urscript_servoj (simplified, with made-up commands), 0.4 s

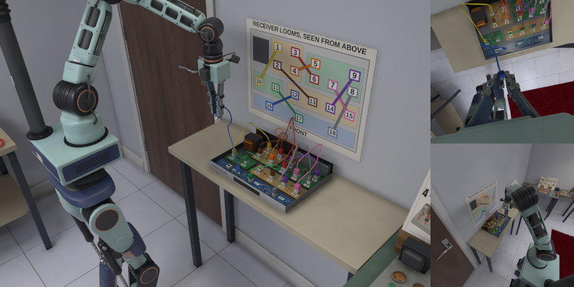R joints -15 30 -63 105 32 64 119, 414 -248 313, 2 1 -100, 1 -100 -1, 15. Torso joints 445. Base. Camera -383 -1221 991, 52 65 -55, 75 -65 -6
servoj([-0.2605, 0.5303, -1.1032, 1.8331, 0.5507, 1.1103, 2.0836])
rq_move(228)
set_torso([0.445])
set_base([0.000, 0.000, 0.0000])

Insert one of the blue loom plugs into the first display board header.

servoj([-0.1045, 0.4460, -0.8912, 2.1151, 0.9160, 0.7092, 1.7210])
rq_move(255)
set_base([0.000, 0.000, -0.0001])
